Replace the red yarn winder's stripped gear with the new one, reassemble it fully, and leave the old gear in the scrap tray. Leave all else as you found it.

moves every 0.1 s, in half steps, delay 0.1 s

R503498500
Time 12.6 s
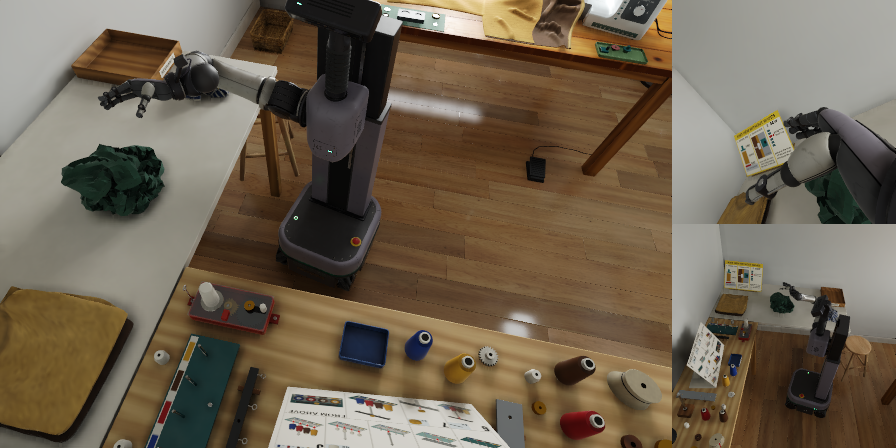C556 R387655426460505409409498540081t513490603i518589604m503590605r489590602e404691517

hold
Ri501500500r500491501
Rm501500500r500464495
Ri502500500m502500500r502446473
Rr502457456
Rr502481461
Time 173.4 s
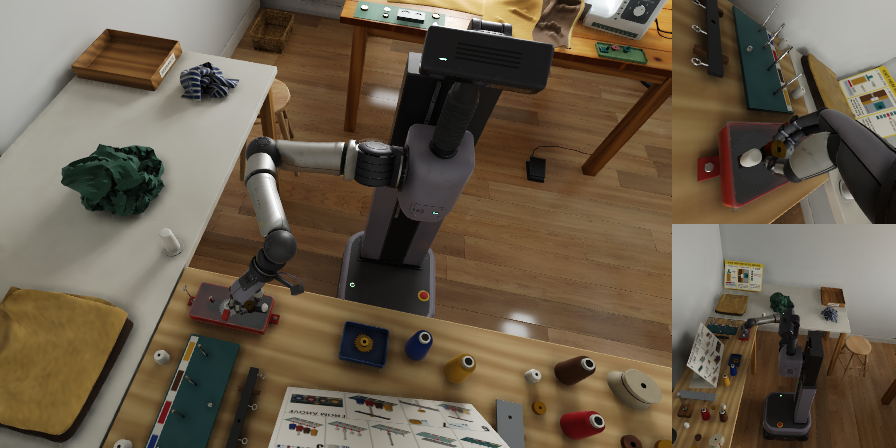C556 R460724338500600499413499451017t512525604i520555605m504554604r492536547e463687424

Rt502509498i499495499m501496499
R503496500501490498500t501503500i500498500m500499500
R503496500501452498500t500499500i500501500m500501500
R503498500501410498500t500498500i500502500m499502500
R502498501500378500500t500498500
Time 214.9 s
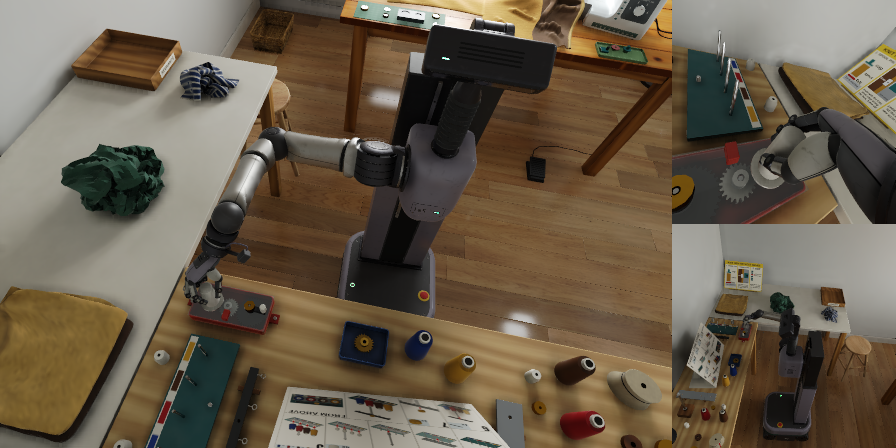C556 R436721341516592464413496451015t520526603i522550603m507558604r492536547e467695441

R494534511t497531483i496488495
R491530515i497489496m497478492
R491534515
R491536515
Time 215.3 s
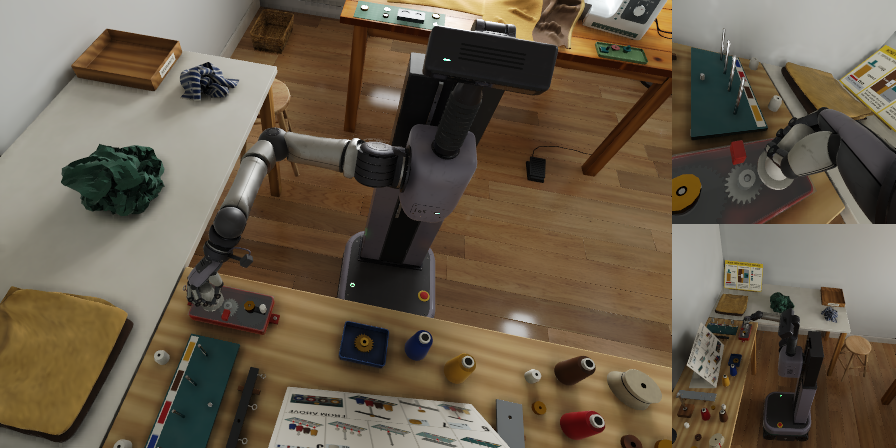C556 R437723340515592464413495450004t523535600i519545602m502559605r491537546e467695441

Rt496525486i497489495m504475490
R489536517
hold
hold
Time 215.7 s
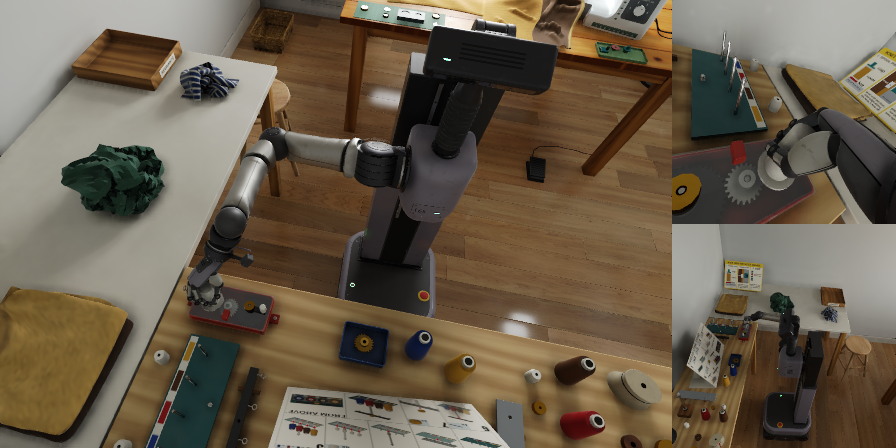C556 R437723340514592463414493450003t523536599i518545603m500558605r491536546e467695442

R489530517t494519491i499490496m504478492
R489524517t493512496i500494498m505482494
R489514517t492505500i500498499m504486496
R489506517t491501501i500500499m502487497
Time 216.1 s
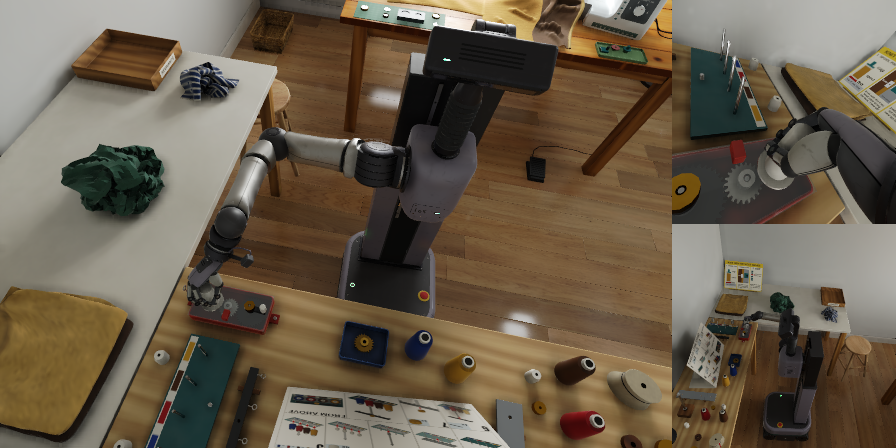C556 R437723340514592464413494451004t523536600i519545603m504559606r491536546e467695442

R488500516t491499501i500501500m500489497
R489496517t491499501i500502501m500490497
R491496515t491498501
Ri499501500m500492497
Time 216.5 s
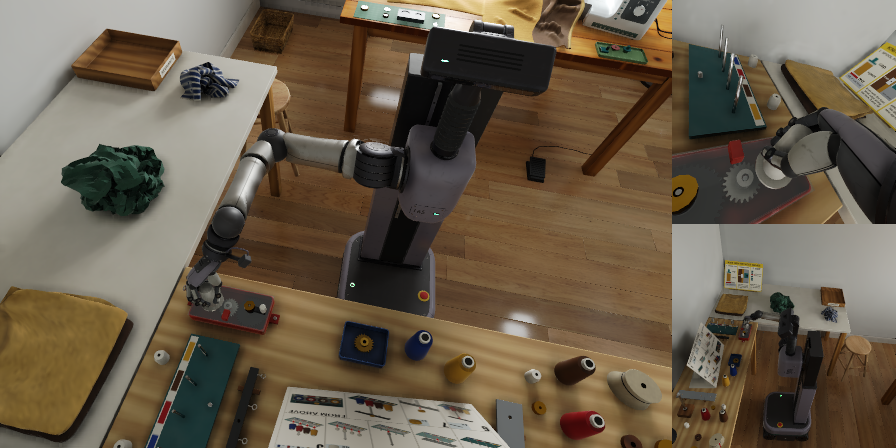C556 R436723340516592465413497451012t522529603i520549604m506559607r492536547e467695441

Rt491501500r500500501
Rt492501500m500493498
Rm499494498r500499502
R502496504500500500500
Ri500499500
Rr500500501
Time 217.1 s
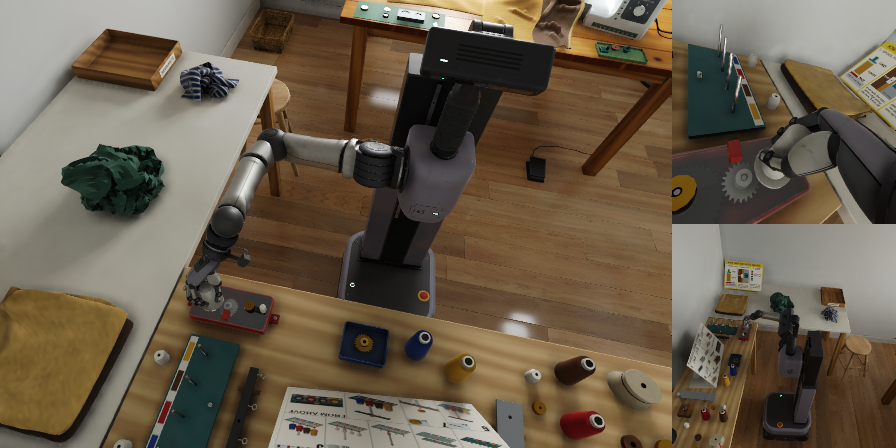C556 R436723341516592466413497451016t521526604i520551605m506559607r492535549e467695441

hold
R502496501
hold
hold
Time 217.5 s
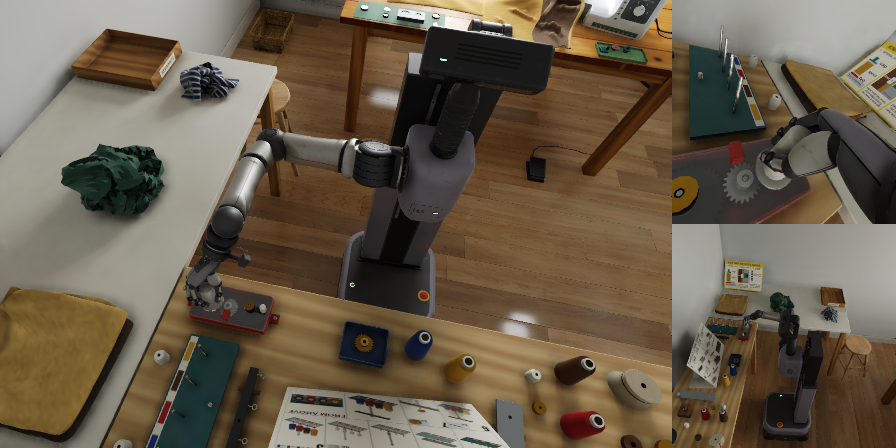C556 R437722340517592466413497451016t519526604i520550605m505559607r492535549e467695440

R502498504
R502498501
Rt496502499
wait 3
Rt498501500m500497499
Rt500501500m500499500
Rt500499500i500502500m500501500
Rt500497500i500503500m500503500
Rt499496500i500505500m500504499
Rt498492500i500510500m500506499r500500501
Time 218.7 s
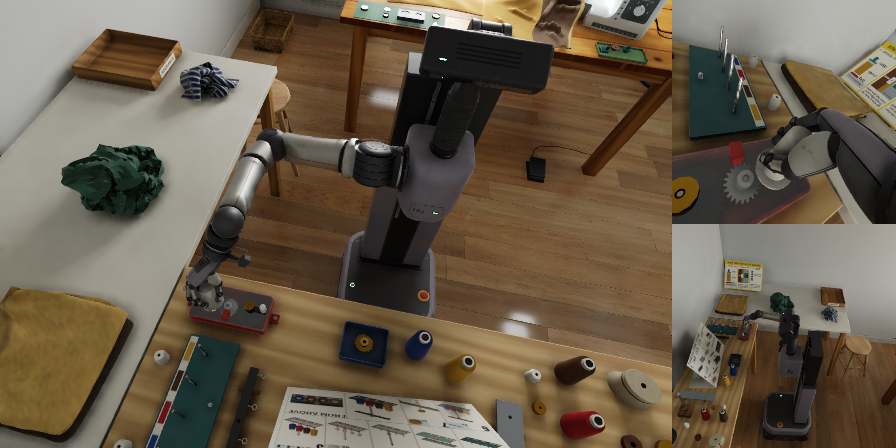C556 R437722340516592466413497451020t520524604i520552605m505561607r492535550e467694440

Rt496490500i500513500m500507499r500499503
Rt495491500m500504499r500499504
Rr500499504
Rt497497501i500502501r500499503
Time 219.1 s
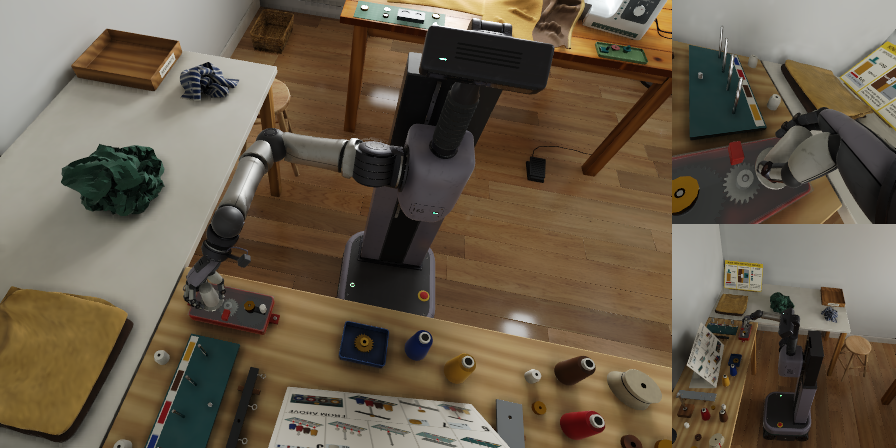C556 R437722340516592466413497451039t515514604i520565605m505567605r492534553e467694440

R500496503t498499500r500500503
R497492510498500499500m500499500r500500503
R493486515498500496500
R495478514496500495500r500500501
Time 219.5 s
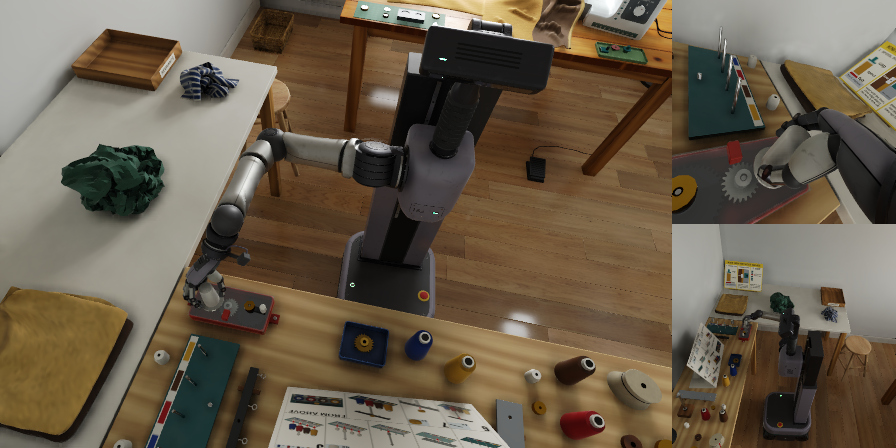C556 R436721341517592465413497451041t513512604i520566606m505567605r492534556e467695441

R498474509496500495500r500500499
R500476503496500495500
R502482501t500505500i500494499m500495500
hold
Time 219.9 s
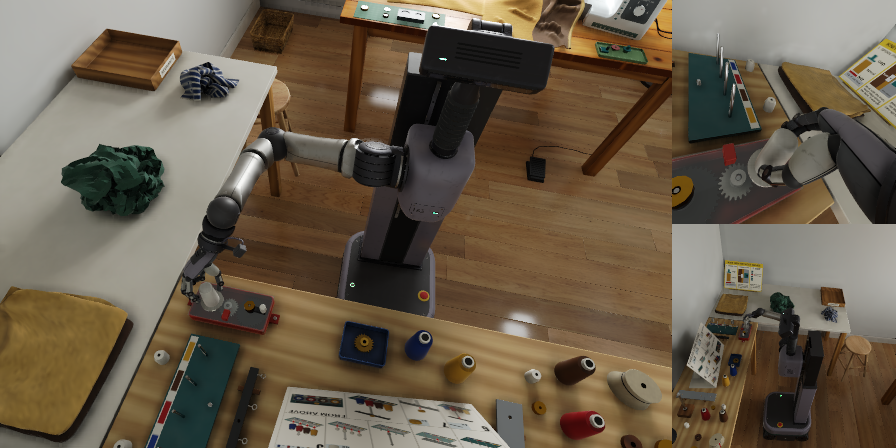C556 R436718343520591463413499451041t513513604i520566606m505566605r492534556e467695442

Rt500505500i500495500m500495500
Rt500504500i500496500m500495500
Rt500503500i500496500m500495500
Rt500501500i500495500m500500499
Rt500502500i500499500m500498499
Rt500506499i500499499m500497499r500500498
